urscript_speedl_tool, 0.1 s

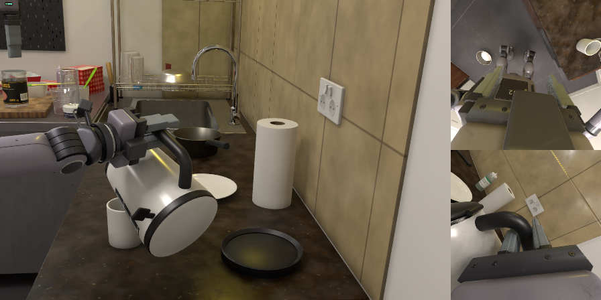R -100 230 834, 72 -2 69, 23 -94 -26, 27. L -526 125 1100, 0 100 0, 79 0 -61, 94. Camera 528, 1 31 95, 100 -4 0

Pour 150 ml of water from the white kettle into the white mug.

speedl(in_tool([0.020, -0.013, 0.001, 0.05, 0.07, -0.24]), a=5) # right
rq_move(251) # right
speedl(in_tool([0.000, 0.000, 0.000, 0.00, 0.00, 0.00]), a=5) # left
rq_move(0) # left
